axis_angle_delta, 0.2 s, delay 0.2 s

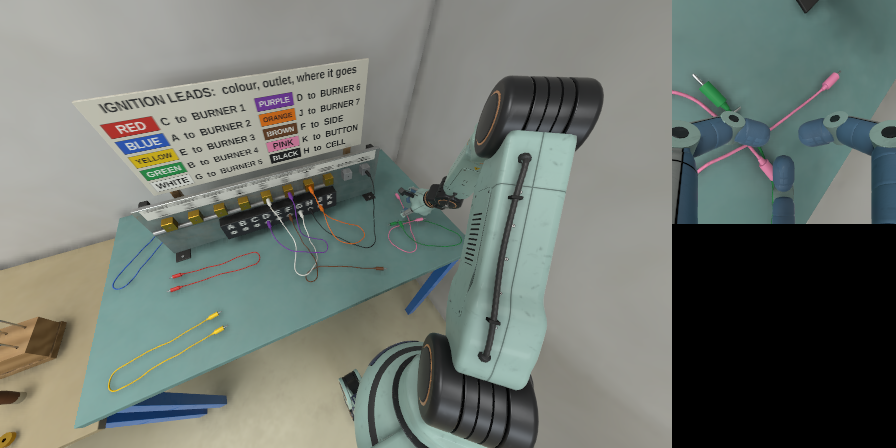R 485 -314 899, 56 -6 -82, 26 -93 25, 26, tips 0 -21 133, 18 11 132, -18 10 132. Base. Camera 40 181 1547, 57 -24 -78, -38 -92 0

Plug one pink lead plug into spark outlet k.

position: -4.5 2.5 -0.4; rotation: -0.93 -0.09 0.35 2.3; thumb: 0.0 0.0 0.0; index: 0.0 0.0 0.0; middle: 0.0 0.0 0.0
base: 0.0 0.0 0.0
